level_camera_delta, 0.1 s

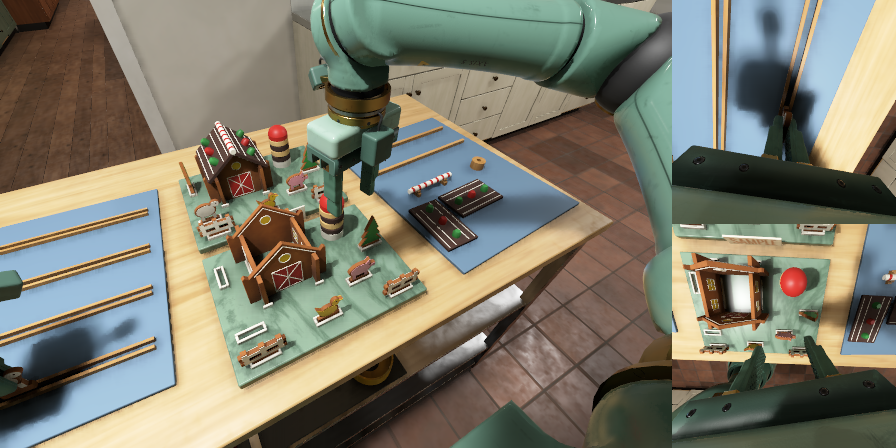R 22 282 329, -1 100 0, 72 0 69, 55. L -410 407 125, 0 100 0, 42 0 -91, 6. Base. Head -28 46. Camera 461, 0 72 70, 100 0 0

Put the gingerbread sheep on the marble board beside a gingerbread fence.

R500500500 L514472504500500500499 B500500500
